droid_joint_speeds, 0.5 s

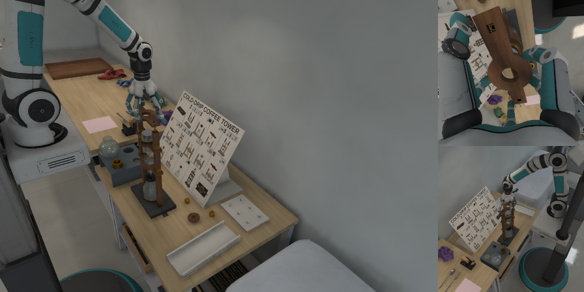R joints -14 6 129 0 44 -94, 438 99 464, 0 0 -100, -32 95 0, 146, tips 0 -101 141, 43 -14 147, 26 37 147, -57 77 144, -47 -16 148. Torso joints 882. Base. Camera 20 -925 1012, 52 66 -54, 81 -59 6

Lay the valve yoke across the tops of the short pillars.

[0.00, 0.09, 0.03, -0.01, -0.13, 0.00, 0.17, 0.000, 0.000, 0.000, 0.000, 0.000, 0.000, 0.000, 0.000, 0.000, 0.000, 0.000, 0.000, 0.000, 0.000, 0.000, 0.000, 0.000, 0.000, 0.000]
